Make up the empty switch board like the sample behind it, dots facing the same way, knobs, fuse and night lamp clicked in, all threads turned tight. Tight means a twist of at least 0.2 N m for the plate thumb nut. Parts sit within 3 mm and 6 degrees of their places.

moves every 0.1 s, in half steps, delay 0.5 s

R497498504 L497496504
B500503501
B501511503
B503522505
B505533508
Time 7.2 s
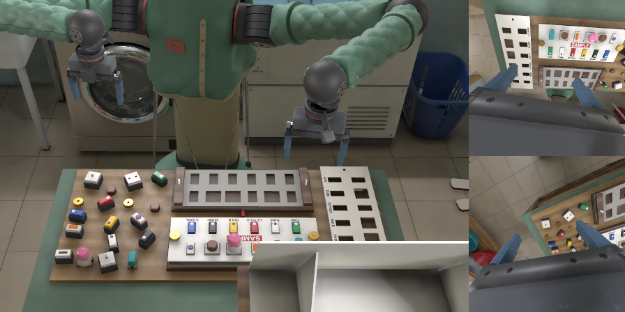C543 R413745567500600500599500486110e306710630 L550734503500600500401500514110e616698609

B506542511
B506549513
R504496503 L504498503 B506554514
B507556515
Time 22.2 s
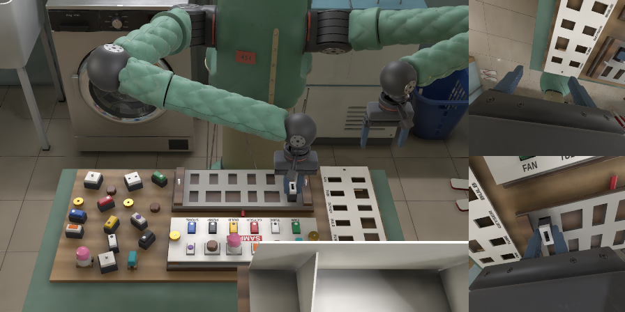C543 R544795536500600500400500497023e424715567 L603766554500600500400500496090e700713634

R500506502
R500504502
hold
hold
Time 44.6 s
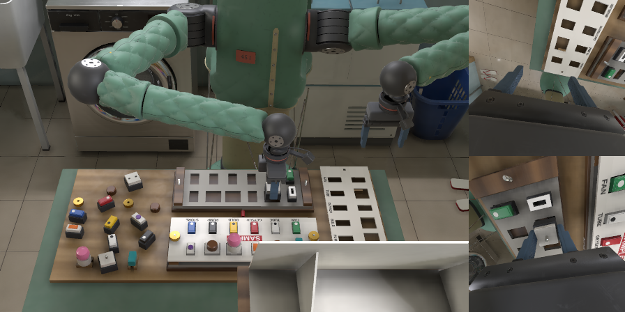C543 R531795535500600500504500400041e410727568 L603766554500600500400500496090e700713634

R498508502
R498504502
R500500502
hold
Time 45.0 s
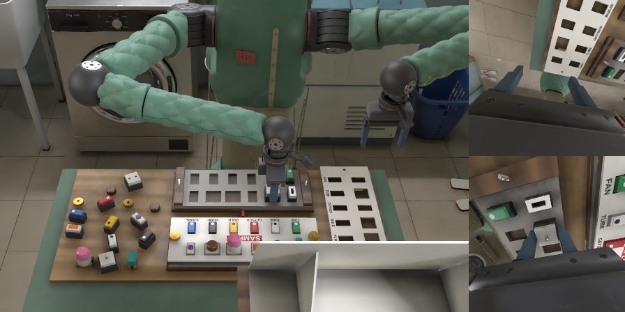C543 R531798535500600500503500400041e410729568 L603766554500600500400500496090e700713634

hold
R498498502
hold
hold
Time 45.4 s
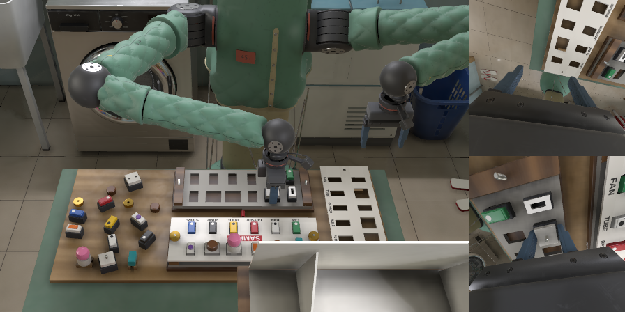C543 R531800535500600500503500400041e409730568 L603766554500600500400500496090e700713634

hold
R498498502500500500510
R498498502500500500509
hold
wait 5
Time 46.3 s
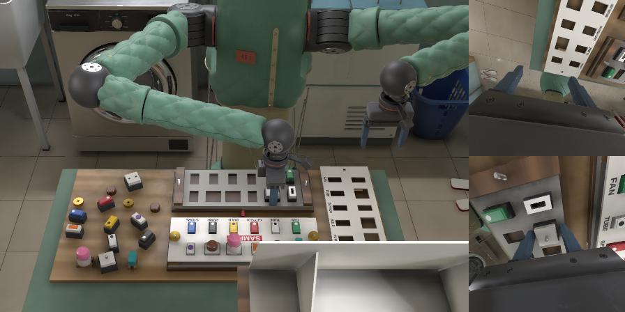C543 R531800535500600500504500400051e409730568 L603766554500600500400500496090e700713634

R500480502
R498460502500502500500
R486444497498506500500
R469442492500512500500
R441458480500520500500
R417482467500530500500
R392494458500540500500e430508535
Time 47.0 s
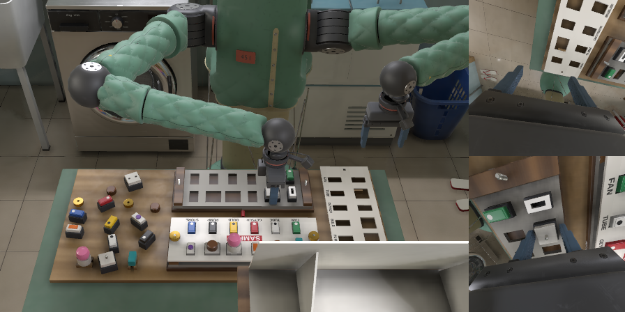C543 R531798535500600500503500400050e409730568 L603767553500600500400500496090e700713634

R379498453500544500488e427506540
R375496450500544500500e430508541
R377496451500546500500e435514540
R375498450500546500500e439512541
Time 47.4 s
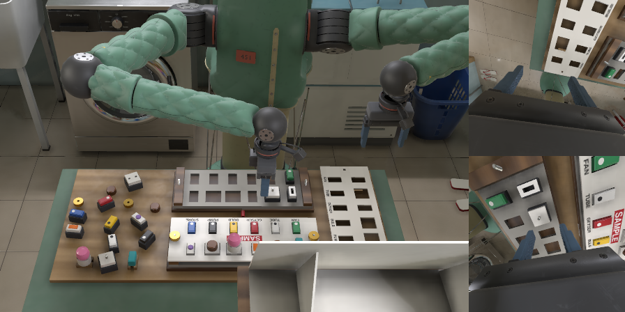C543 R523789532500600500492500400050e404725571 L603766554500600500400500496090e700713634

R375498450500546500500
R373496450500546500500
R373498450500546502500
R373498450498546502500e463508531
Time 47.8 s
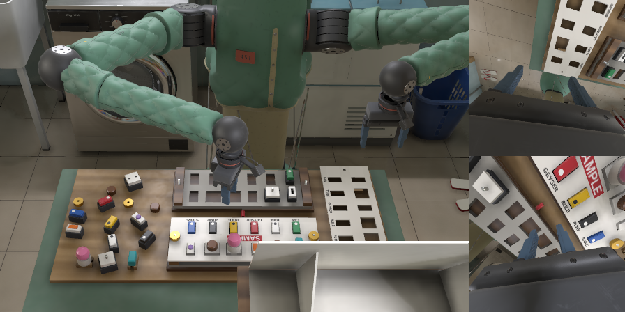C543 R501789523500600500466500406038e388726580 L603766554500600500400500496090e700713634

R373498450498546500500
R373496450498546500500
R379498451500544500500
R389502455500542502500
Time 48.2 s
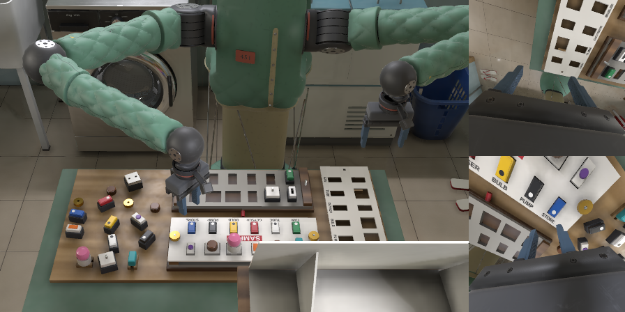C543 R473788511501600501434501425038e375728590 L603766554500600500400500496090e700713634

R406508462500534502500e493510505
R436514475500524502500e500508498
R462516486500514500500e503510495
R481512494500508500500
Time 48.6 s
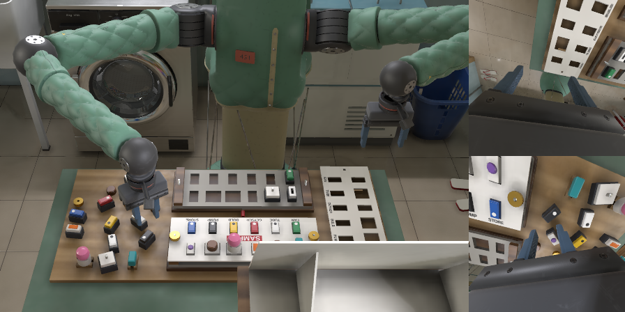C543 R447789500501600500413501451038e366730598 L603766554500600500400500496090e701713634

hold
hold
hold
hold
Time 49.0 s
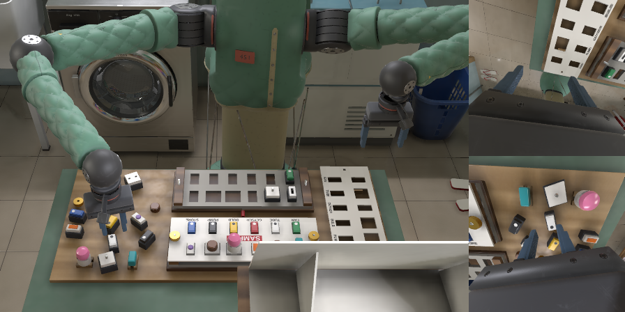C543 R429791493500600500404500472038e362731601 L603766554500600500400500496090e701713634

hold
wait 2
R499510504498496500500
R501524504498494502500
R500538502
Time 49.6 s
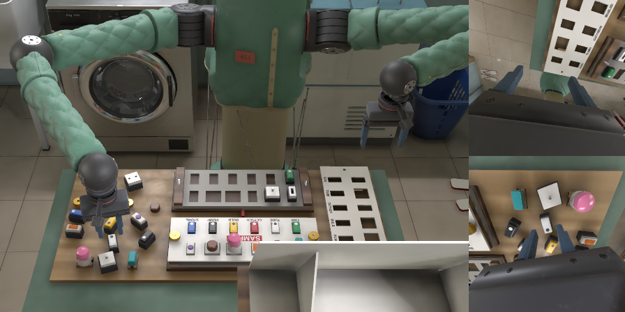C543 R428792492500600500404500474038e362732601 L603766554500600500400500496090e701713634

R500542500
R498534502
R499522504
R499508504
R500502502
hold
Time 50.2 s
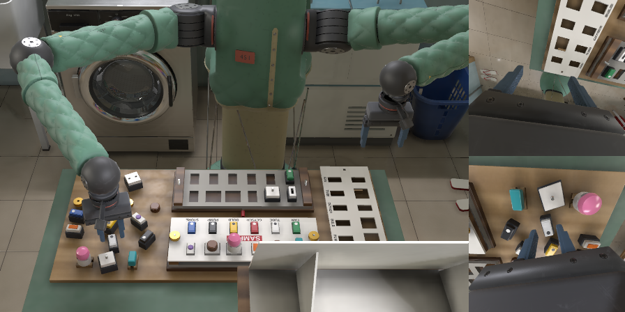C543 R428797492500600499404499471038e362734601 L603766554500600500400500496090e701713634

R500498502500500500476
hold
hold
R498496502
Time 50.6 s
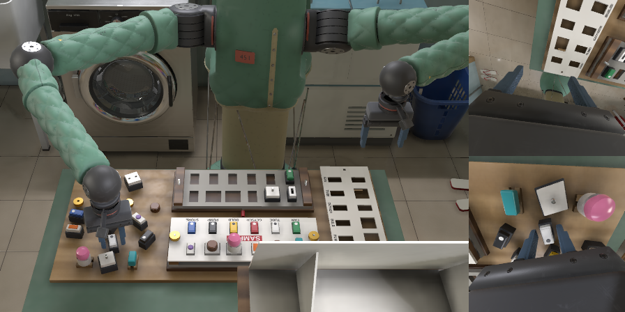C543 R428803492500600499404499471038e362737601 L603766554500600500400500496090e701713634

hold
hold
hold
hold
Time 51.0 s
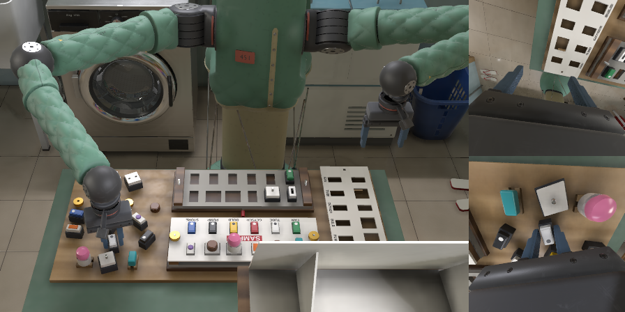C543 R428803492500600499404499471023e362737601 L603766554500600500400500496090e701713634

R500478502
R502456502
R513428509
R529416520500502500500e513466495
R554430535500504500500e516466491
R578458548502506500500e519478486
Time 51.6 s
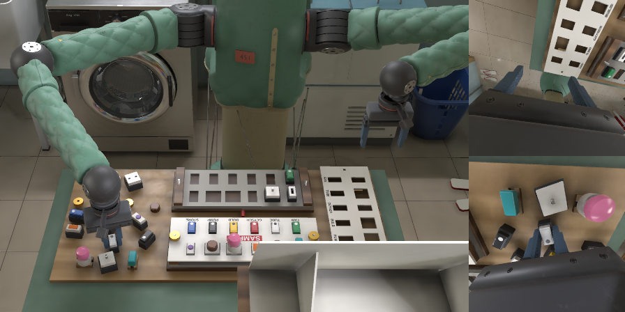C543 R428803492500600499404499471023e362737601 L603766554500600500400500496090e701713634

R600482561502508498500e522486480
R609494565500508498500
R616496571500508500500
R616496572502508500500
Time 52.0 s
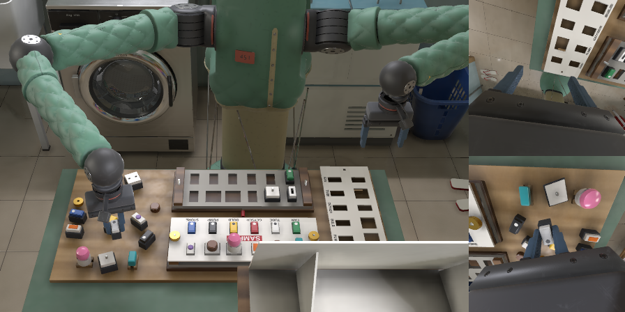C543 R432789494500600499404499472023e362732602 L603766554500600500400500496090e701713634

R618496571500508498500e542484464
R616498571500508498500
R616498571500508498500
R616496572502508498500
